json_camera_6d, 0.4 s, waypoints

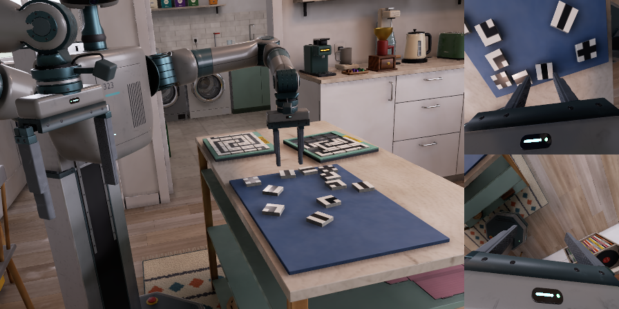R -244 62 676, 7 95 31, -45 31 -84, 128. L 185 21 1350, 8 94 32, -100 9 -1, 60. Base. Camera 509, -7 -95 -31
{"right": {"position": [-0.244, 0.062, 0.676], "rotation": [0.891, 0.078, -0.448, -0.448, 0.308, -0.839], "gripper": 0.128}, "left": {"position": [0.185, 0.021, 1.350], "rotation": [0.037, 0.316, -0.948, -0.996, 0.088, -0.010], "gripper": 0.060}, "base": [0.000, 0.000, 0.000]}

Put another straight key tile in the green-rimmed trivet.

{"right": {"position": [-0.244, 0.061, 0.676], "rotation": [0.891, 0.079, -0.448, -0.449, 0.308, -0.839], "gripper": 0.128}, "left": {"position": [0.174, 0.036, 1.343], "rotation": [0.020, 0.313, -0.949, -0.997, 0.078, 0.005], "gripper": 0.060}, "base": [0.000, 0.000, 0.000]}
